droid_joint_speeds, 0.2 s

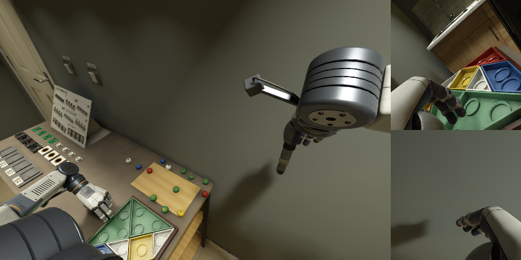R joints 115 20 -91 114 -101 93 -82, 469 5 467, 0 0 -100, 100 -9 0, 96, tips 15 -12 123, 21 106 124, 4 106 125, -13 107 122, -28 104 102. L joints -31 53 22 68 113 -101 -127, 214 508 70, 4 -36 -93, -3 93 -37, 17, tips 15 -31 124, 24 -64 126, 6 -63 126, -10 -42 60, -21 -38 57. Torso joints 826. Base. Camera 124 44 750, 67 40 -62, 51 -86 0

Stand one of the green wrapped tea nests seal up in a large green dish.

[0.00, -0.01, 0.00, -0.01, 0.00, 0.00, 0.00, 0.00, 0.000, 0.000, 0.000, 0.000, 0.000, 0.000, 0.000, 0.000, 0.000, 0.000, 0.000, 0.000, 0.000, 0.000, 0.000, -0.09, 0.02, 0.12, 0.11, 0.04, -0.03, 0.08, 0.84, 0.000, 0.000, 0.000, 0.000, 0.000, 0.000, 0.000, 0.000, 0.000, 0.000, 0.014, 0.020, -0.001, 0.000, 0.006, 0.000, 0.000, 0.000, 0.00]
